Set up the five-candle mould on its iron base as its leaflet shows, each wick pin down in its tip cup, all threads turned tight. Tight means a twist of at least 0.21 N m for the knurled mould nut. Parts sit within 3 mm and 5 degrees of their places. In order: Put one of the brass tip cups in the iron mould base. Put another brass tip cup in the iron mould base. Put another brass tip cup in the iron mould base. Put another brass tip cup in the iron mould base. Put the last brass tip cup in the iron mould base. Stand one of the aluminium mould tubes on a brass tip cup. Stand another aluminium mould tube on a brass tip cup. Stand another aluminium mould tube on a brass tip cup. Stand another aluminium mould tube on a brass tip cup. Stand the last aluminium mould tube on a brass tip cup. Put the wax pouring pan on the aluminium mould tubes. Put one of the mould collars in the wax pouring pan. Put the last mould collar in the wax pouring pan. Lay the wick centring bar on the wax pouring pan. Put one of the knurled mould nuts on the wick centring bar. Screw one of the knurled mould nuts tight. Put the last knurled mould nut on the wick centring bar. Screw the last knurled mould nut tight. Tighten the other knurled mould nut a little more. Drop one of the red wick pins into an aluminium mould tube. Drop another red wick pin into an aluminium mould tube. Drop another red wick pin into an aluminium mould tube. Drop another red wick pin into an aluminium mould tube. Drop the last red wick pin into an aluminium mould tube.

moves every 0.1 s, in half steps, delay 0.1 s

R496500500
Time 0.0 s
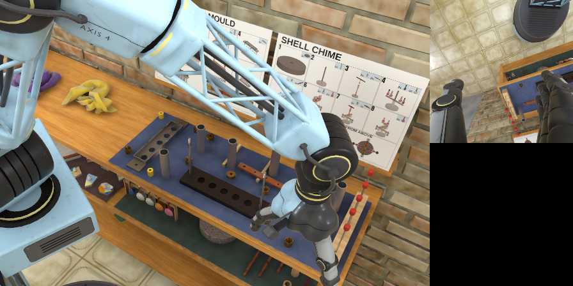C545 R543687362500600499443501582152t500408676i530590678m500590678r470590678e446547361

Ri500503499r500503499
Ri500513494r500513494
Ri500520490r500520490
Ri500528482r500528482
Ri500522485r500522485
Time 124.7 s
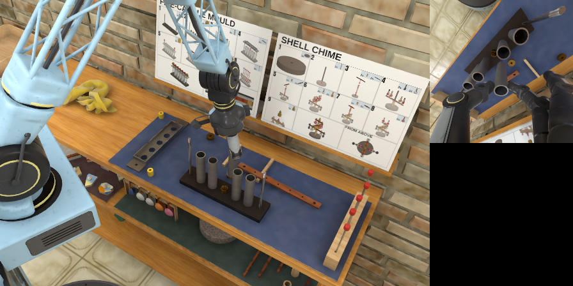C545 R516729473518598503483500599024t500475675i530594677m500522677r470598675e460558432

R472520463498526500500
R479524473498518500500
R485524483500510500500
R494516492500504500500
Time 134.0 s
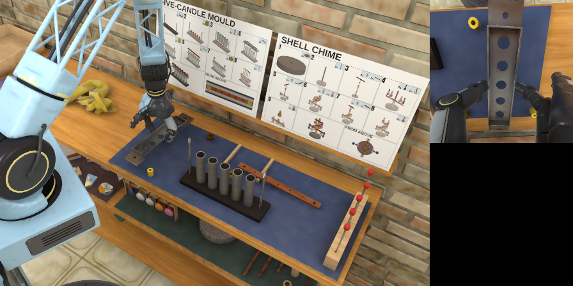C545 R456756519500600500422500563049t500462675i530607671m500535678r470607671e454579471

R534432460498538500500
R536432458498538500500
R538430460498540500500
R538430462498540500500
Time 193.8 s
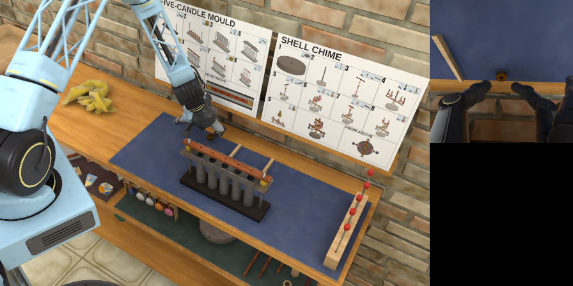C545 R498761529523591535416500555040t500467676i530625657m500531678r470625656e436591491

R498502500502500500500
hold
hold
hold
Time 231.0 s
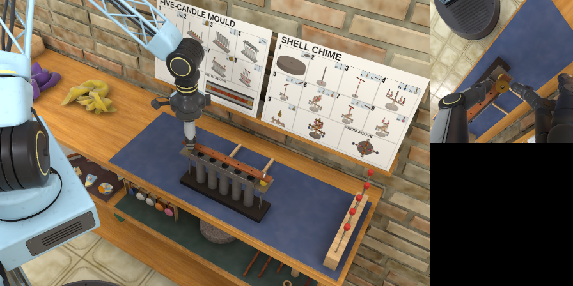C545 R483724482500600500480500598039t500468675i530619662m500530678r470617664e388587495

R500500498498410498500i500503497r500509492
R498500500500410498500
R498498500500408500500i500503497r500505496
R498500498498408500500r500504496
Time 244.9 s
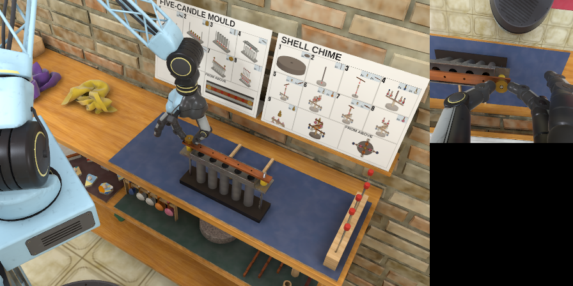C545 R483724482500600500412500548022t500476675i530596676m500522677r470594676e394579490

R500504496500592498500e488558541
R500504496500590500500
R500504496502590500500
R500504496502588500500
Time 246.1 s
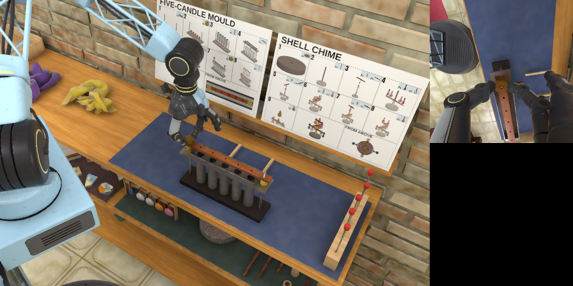C545 R483724482501600500570500571022t500476675i530596676m500522677r470594676e381600502

hold
R500504494500522500500e517528515
R502504494500546500500
R500504494500560500500
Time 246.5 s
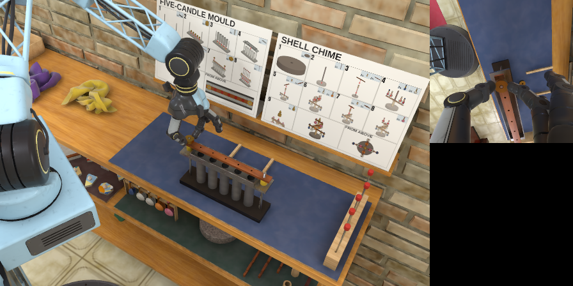C545 R483724482501600500579499562022t500476675i530596676m500522677r470594676e381601503

R500504494500566500500
R500504494500568500500
R500504494500564500500
R500504494500540500500
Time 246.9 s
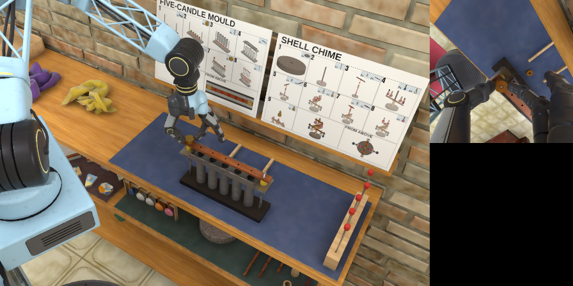C545 R483724482501600500598499520022t500476675i530596676m500522677r470594676e379605504

hold
R500504494
hold
Rt500508497i500499500m500488496
R500506494t500503499m500496499
Rt500499500i500501500m500501500
Ri500501500
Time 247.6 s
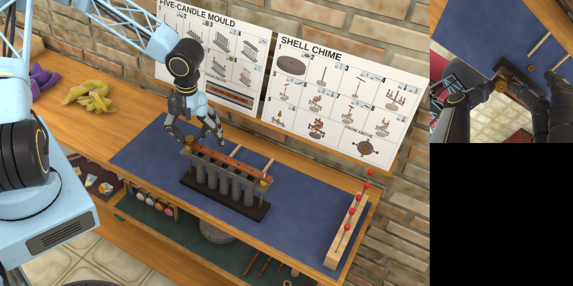C545 R483724482501600500600499508023t500475675i530595676m500522678r470594676e378607505

R498502494m500501500
R498496496t500499500m500501500
R500486498t500497500m500503500
R500478498500494500500t500493500i500509495m500507500r500510495e514502503
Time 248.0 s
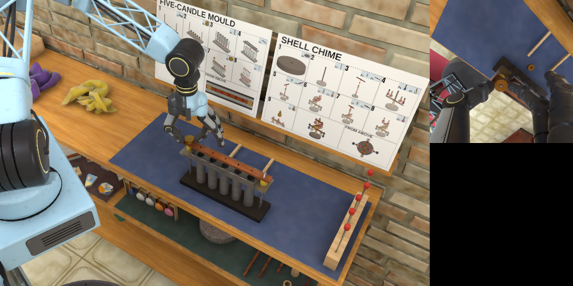C545 R483724482501600500600499508027t500473676i530596676m500524678r470594676e379607505

R500472498502486500500t500493500i500516491r500517491
R502474496504476502500t500495500i500521487r500517491
R506480496506468504500t500498500i500519487r500516490
R510488497506464504500m500501500r500514489
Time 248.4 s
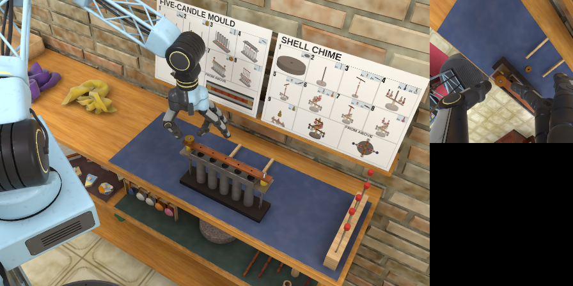C545 R484719481500600502598500520040t500467676i530613666m500530678r470611668e379603503

R510492499506464502500i500508493r500511491
R512492499504464504500r500508494
R516494501504464504500
R520498503506464504500
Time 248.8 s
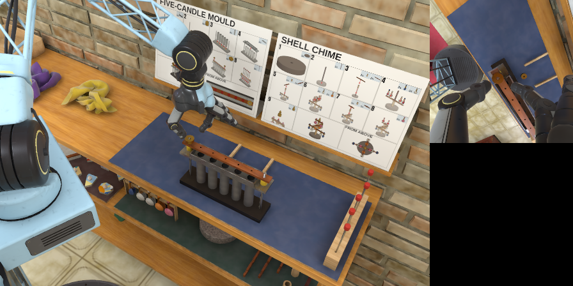C545 R486717482496600505589501545040t500467676i530623658m500530678r470624658e385596501

R520500503506464504500i500501499
R520500503504464504500
R522502505504462506500
R522502505504462506500
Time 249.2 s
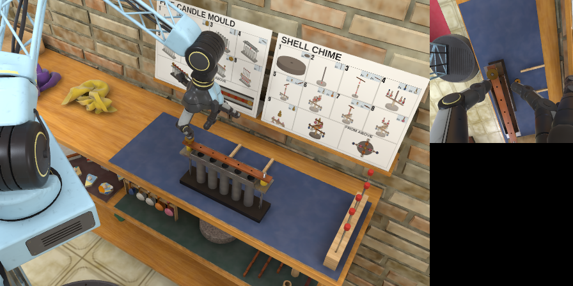C545 R491716483491599507574501567040t500467676i530624657m500531678r470624657e394593499

R524502505504464506500
R520504505502464506500
R520506505502464504500
R520506505502464504500
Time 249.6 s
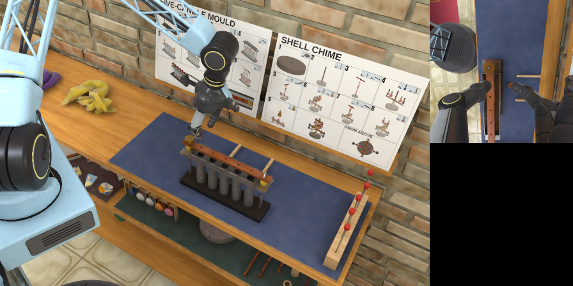C545 R495717484485599506554503584040t500467676i530624657m500531678r470624657e404592498

R522504505502464506500e556526507
R522506507502464506500e557528509
R522508507502464506500
R520508505502464506500
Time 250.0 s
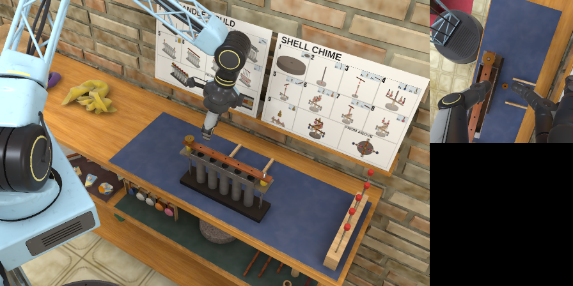C545 R500718486480598503530503595040t500467676i530624657m500531678r470624657e411594499

R518510505500464506500
R520512505500464506500
R520516507500462506500
R522520505500464506500
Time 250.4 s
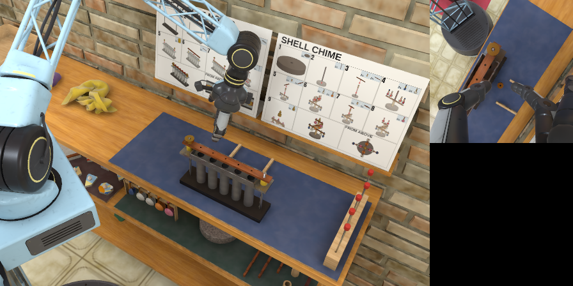C545 R504720487475597497503504600040t500467676i530624657m500531678r470624657e419596499

R522526505498464506500
R524538503498466508500
R524552503500466508500
R526574497501472510500
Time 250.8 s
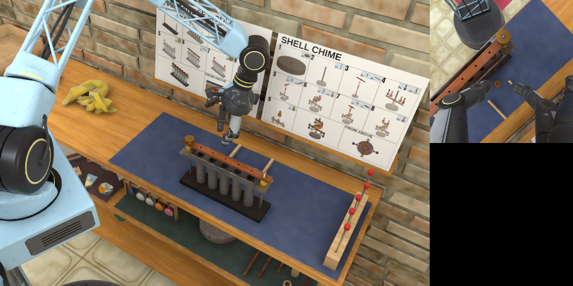C545 R510726488471595489477504597040t500467676i530624657m500531678r470624657e426601500

R526588495501480510500
R525602489501488510500
R521604487501496510500
R515598485500502508500
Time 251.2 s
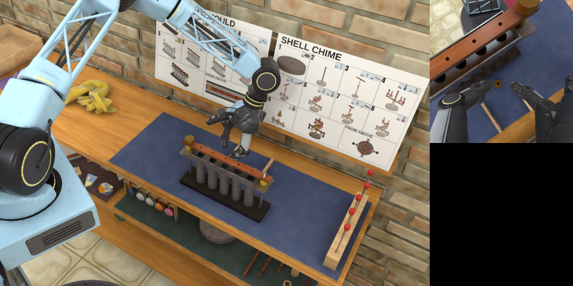C545 R515745486465593484464502593040t500467676i530624657m500531678r470624657e439615502

R511584485500504506500
R507558490502504504500
R504532494
R500512498
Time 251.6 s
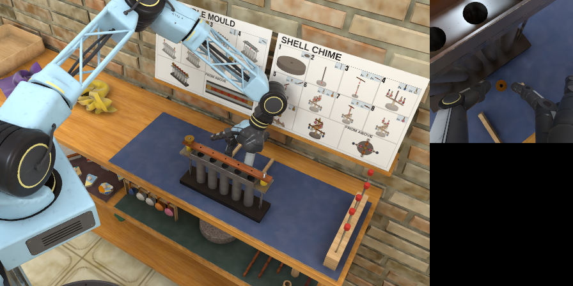C545 R518760484460591485466501594040t500467676i530624657m500531678r470624657e450629502

hold
R498500498
hold
hold
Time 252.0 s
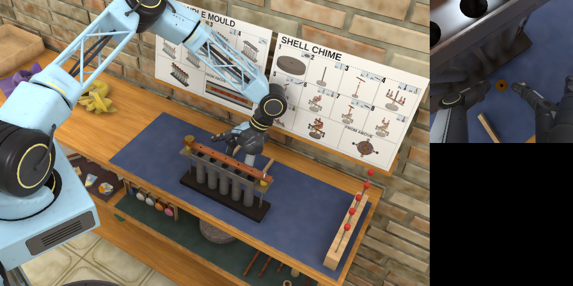C545 R518761484461591485466500594040t500467676i530624657m500531678r470624657e450629502

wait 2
R498504500
R498510500
R498520500
R498524500500502500500
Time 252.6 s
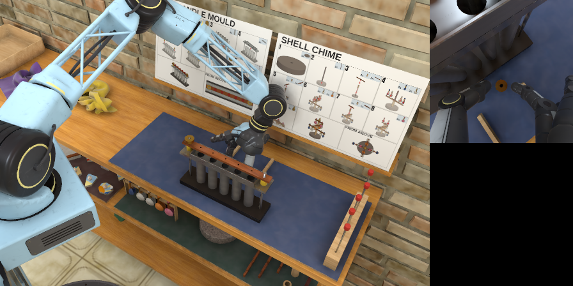C545 R518762484461591486466500594040t500467676i530624657m500531678r470624657e450630502

R498522500
R498514498
R498508498
hold
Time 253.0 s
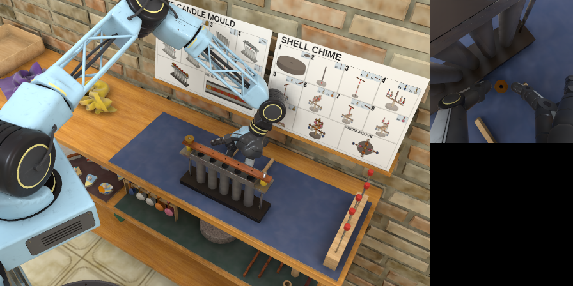C545 R518766485460591486467500594040t500467676i530624657m500531678r470624657e451633502

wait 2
R498502500t500503500m500497500
R498504500t500507500m500494500
Rt500510500m500490500
Rt500512500m500489500
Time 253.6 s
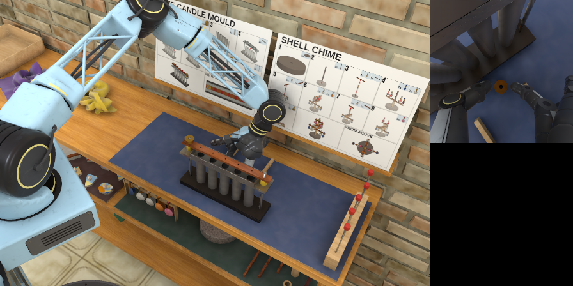C545 R518766485460591486467500594036t500469676i530624657m500528678r470624657e451633502

Rt500502499i500499501m500496499
Rt500504498i500495505m500493497r500496504
Rt500507497i500493506m500487495r500493506
Rt500508497i500493506m500487495r500493506
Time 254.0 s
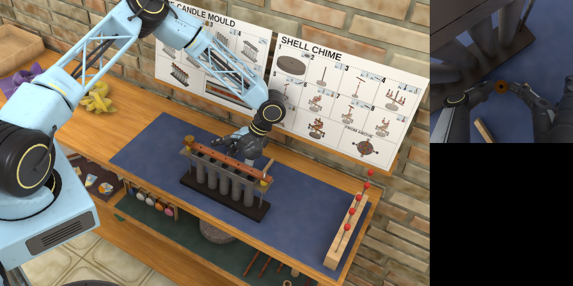C545 R518766485461591486467500594026t500474676i530624658m500523678r470624658e451633502

R498492498t500510497i500492506m500487496r500492506
R498480498500498500500i500492506r500492506
R490456503502496500500i500492506r500492506
R484434503502492500500i500492505r500492505
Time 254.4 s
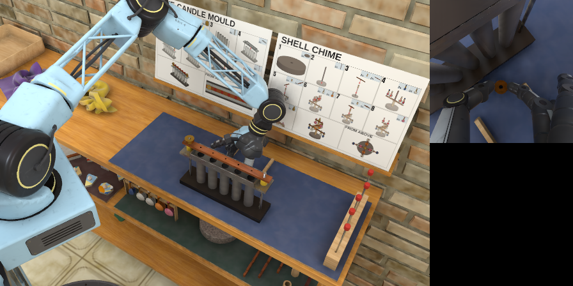C545 R518765485461591486466500594024t500474676i530614666m500522677r470614665e451632502

R484412501502488498500i500492505r500492505
R494402496502484498500
R515400487502482500500i500493504r500493504
R537406476500482500500
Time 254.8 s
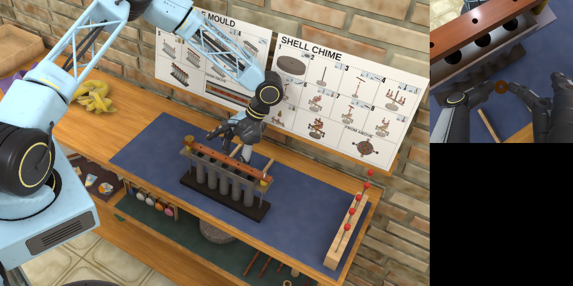C545 R515748485463592485459499591024t500475676i530605671m500522677r470605671e444619502

R556414463498482500500
R562420453498484502500i500497501r500497501
R561424441496484502500
R554430429498484500500i500497501r500497501
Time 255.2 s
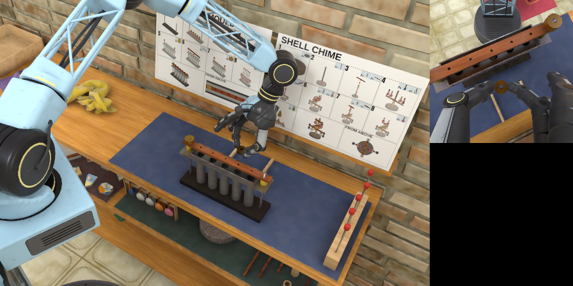C545 R525730478465592480448499585024t500475676i530600674m500522677r470600674e447610497

R544438420498482500500i500496501r500496501
R537450410498484500500
R529468408498486500500
R520484415498488500500
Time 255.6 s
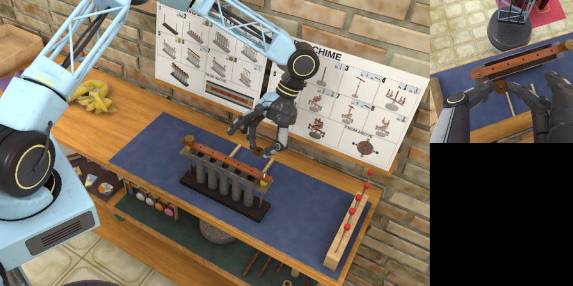C545 R536717462467591475438499579024t500475676i530595676m500522677r470595676e452605491

R509502437498490500500
R504512462498494500500
R499512484
R498508494
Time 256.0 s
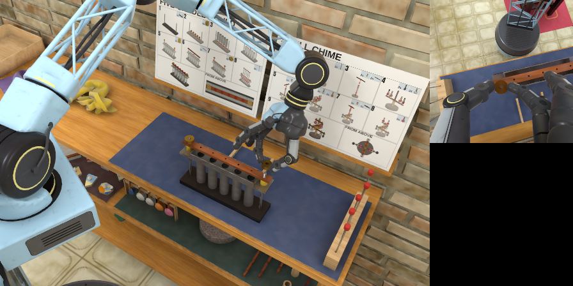C545 R539716449468591473433499574024t500475676i530594676m500522677r470595676e457603488

R498504498
hold
hold
hold
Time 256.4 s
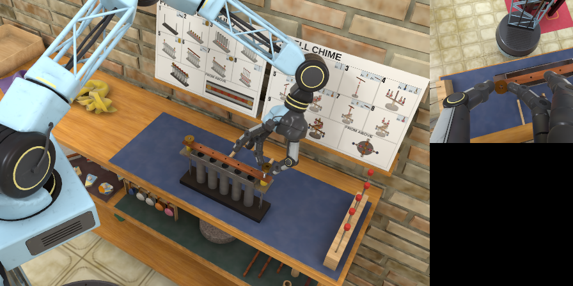C545 R539717448468591472433499574024t500475676i530594676m500522677r470595676e457604488

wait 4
R496502498
R494504498
R494506498
R494506500
R496506500
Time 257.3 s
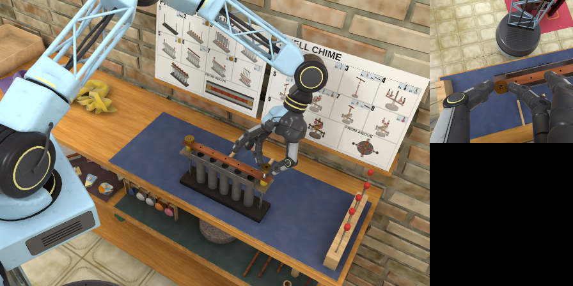C545 R539718448468591472433499574024t500475676i530594676m500522677r470595676e457604488

R498506500
R498508498
R498508498
R498508498
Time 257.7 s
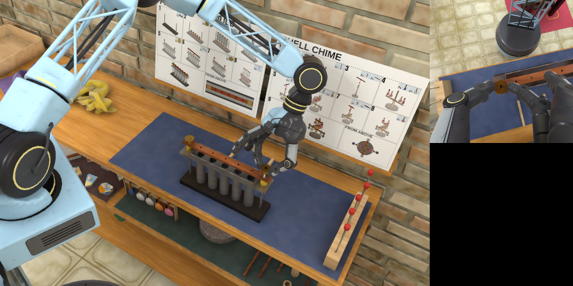C545 R539719448468591472433499574024t500475676i530594676m500522677r470595676e457605488

R498508500
R498510500
R498510498
R498510498
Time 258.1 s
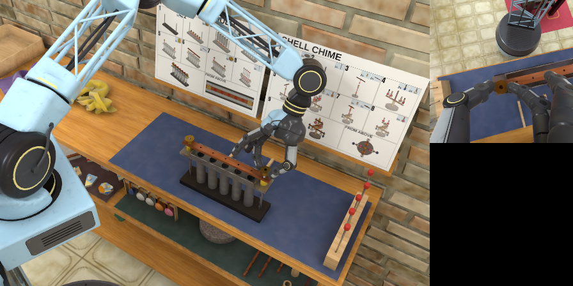C545 R539721448468591472433499574024t500475676i530594676m500522677r470595676e458606489

R498510498
hold
R498504498
hold
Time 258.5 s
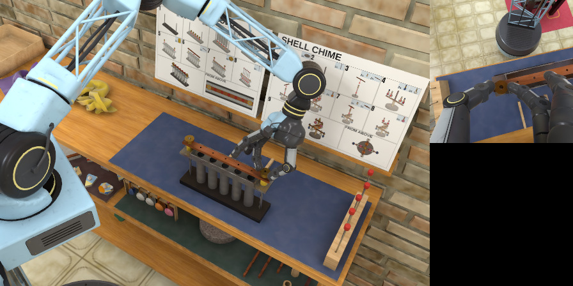C545 R539723448468591472433499574024t500475675i530594676m500522677r470595676e458607489

hold
Rt500507498m500490497
R496504498t500502499m500497499
Rt500499500m500501500
R498500498
R498494500t500499500m500501500
R498488500502498498500t500499500
R496480500504496496500t500497500i500502499m500503500r500502499
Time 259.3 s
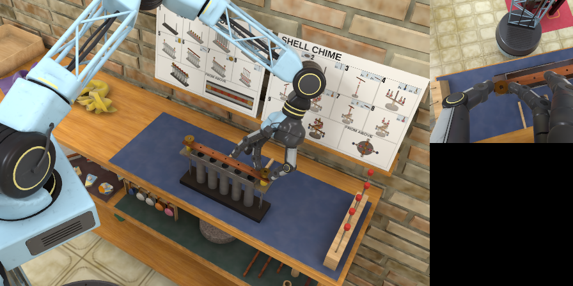C545 R539722448468591472433499574027t500473676i530594676m500524678r470595676e458607489

R496474498508492492500t500494500i500511495m500506500r500511495
R496476498511486485500i500516491r500516491e485464487
R494482498515482483500i500521488r500521488
R494484496519480481500i500519487r500519487
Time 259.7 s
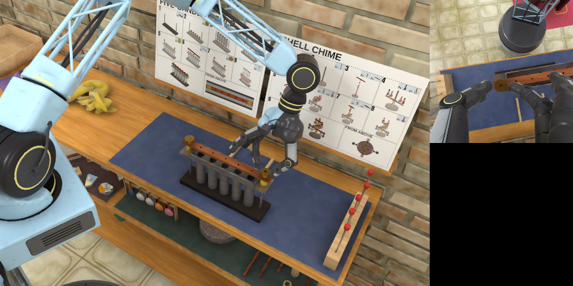C545 R538718448477594476428500569037t500469676i530606670m500529678r470606670e454600487

R496488496521480481500i500514490r500514490
R496488496521480481500i500508493r500508494
R496490496521480481500
R496494496521482483500
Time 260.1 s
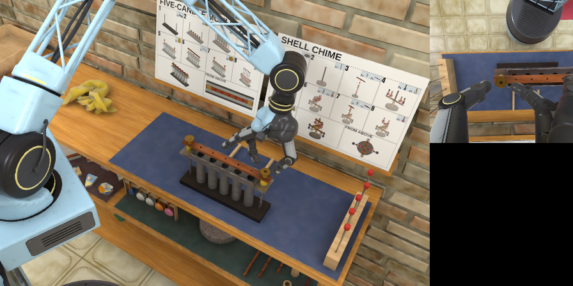C545 R538716448492599488418500558039t500468676i530623658m500530678r470624658e448586481

R496498496517486487500r500501499
R498500496512490491500i500501499r500503497
R498502498508488496500r500503497
R498502498504460498500
